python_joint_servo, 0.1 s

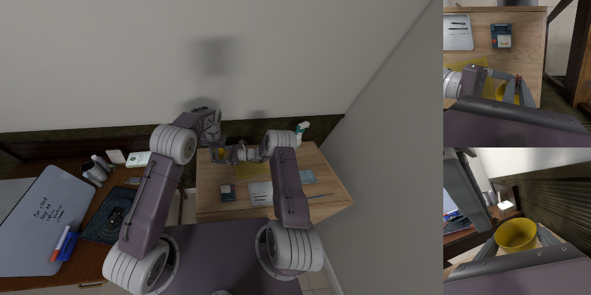R joints 9 69 89 94 68 23, 546 -18 122, 33 88 -33, 94 -35 0, 82. L joints -24 49 68 0 63 11, 495 -9 178, 0 0 -100, 23 97 0, 13. Torso joints 643. Camera 20 -7 802, 65 -5 -76, -9 -100 0
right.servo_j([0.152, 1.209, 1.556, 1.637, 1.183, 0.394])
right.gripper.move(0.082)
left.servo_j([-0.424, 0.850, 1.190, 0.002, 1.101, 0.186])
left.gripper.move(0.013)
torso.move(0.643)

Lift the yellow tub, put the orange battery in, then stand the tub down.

right.servo_j([0.144, 1.186, 1.618, 1.620, 1.202, 0.356])
right.gripper.move(0.078)
left.servo_j([-0.431, 0.959, 0.952, 0.000, 1.227, 0.130])
left.gripper.move(0.000)
